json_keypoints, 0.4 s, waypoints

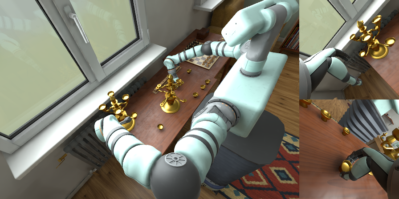R 469 -166 27, 1 0 -100, -87 49 0, 31, tips 13 16 104, 20 59 105, 5 60 105. L 414 475 314, 0 -1 -100, -100 0 0, 70, tips 12 2 105, 20 -80 105, 5 -80 105. Base. Camera 37 536 909, 46 -41 -79, -76 -64 -11
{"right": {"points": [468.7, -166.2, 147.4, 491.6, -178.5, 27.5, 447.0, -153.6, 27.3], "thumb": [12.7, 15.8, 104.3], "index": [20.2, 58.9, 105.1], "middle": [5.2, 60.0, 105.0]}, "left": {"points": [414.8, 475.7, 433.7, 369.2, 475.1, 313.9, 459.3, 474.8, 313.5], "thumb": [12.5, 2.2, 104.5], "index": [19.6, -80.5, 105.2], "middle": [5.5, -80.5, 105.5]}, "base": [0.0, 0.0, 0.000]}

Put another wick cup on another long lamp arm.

{"right": {"points": [469.0, -166.3, 170.9, 485.1, -175.2, 50.9, 453.9, -157.5, 50.8], "thumb": [13.7, 23.8, 103.3], "index": [19.9, 54.4, 104.3], "middle": [5.2, 56.5, 104.2]}, "left": {"points": [414.8, 475.6, 433.7, 368.9, 475.1, 313.9, 459.5, 474.8, 313.5], "thumb": [12.6, 3.0, 104.5], "index": [19.6, -80.7, 105.1], "middle": [5.4, -80.7, 105.4]}, "base": [0.1, 0.0, 0.000]}
